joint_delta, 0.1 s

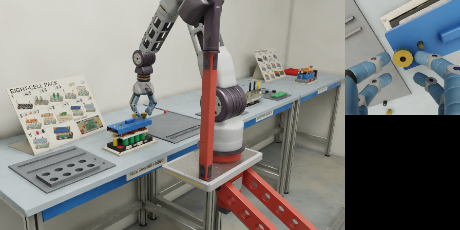R joints 3 18 124 -3 32 -67, 717 -33 996, 9 -4 -100, 40 92 0, 34, tips 18 -25 146, 18 25 147, -18 25 146, -18 -25 146. Torso joints 450. Base. Camera -374 989 1430, 64 -72 -29, -74 -67 1

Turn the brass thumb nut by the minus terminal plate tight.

R504501498547499184500t500500500i500500500m500499500r500501500 B500500500
